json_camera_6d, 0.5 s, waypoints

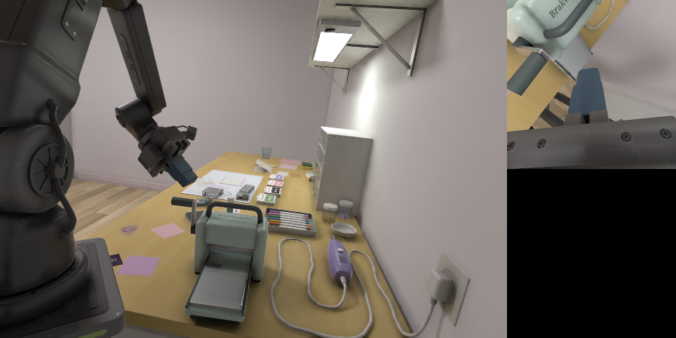R -138 20 594, 67 74 -9, 62 -62 -47, 0. Camera 386, 10 -97 -23
{"arm": {"position": [-0.138, 0.020, 0.594], "rotation": [0.410, -0.257, 0.875, 0.623, -0.622, -0.474], "gripper": 0.000}}

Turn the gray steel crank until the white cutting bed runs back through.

{"arm": {"position": [-0.189, 0.035, 0.587], "rotation": [0.482, -0.157, 0.862, 0.587, -0.673, -0.451], "gripper": 0.000}}
